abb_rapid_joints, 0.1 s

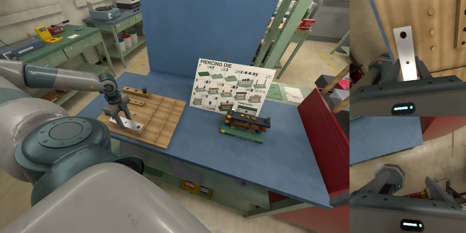R joints 68 54 -50 133 -84 115 -104, 439 -281 233, 0 0 -100, 0 -100 0, 128. L joints 71 107 -99 126 -99 64 128, 277 572 51, 1 -5 -100, 95 31 0, 50. Torso joints 736. Base. Head 42 48. Camera 112 55 639, 49 44 -75, 67 -74 0
T_ROB_R: MoveAbsJ [68.1,53.8,-50.0,133.1,-84.4,114.7,-104.0], vmax, fine, tool0;
T_ROB_R: g_MoveTo 128.0;
T_ROB_L: MoveAbsJ [71.3,107.5,-98.7,125.8,-99.2,63.6,127.5], vmax, fine, tool0;
T_ROB_L: g_MoveTo 50.0;
Set_torso [736.2];
Set_base [0.0,0.0,0.0];
Set_head [42.1,48.4];

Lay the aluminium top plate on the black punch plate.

T_ROB_R: MoveAbsJ [68.0,53.8,-50.0,133.1,-84.4,114.6,-104.1], vmax, fine, tool0;
T_ROB_L: MoveAbsJ [72.5,106.6,-92.4,128.9,-96.2,69.9,121.1], vmax, fine, tool0;
T_ROB_L: g_MoveTo 39.9;
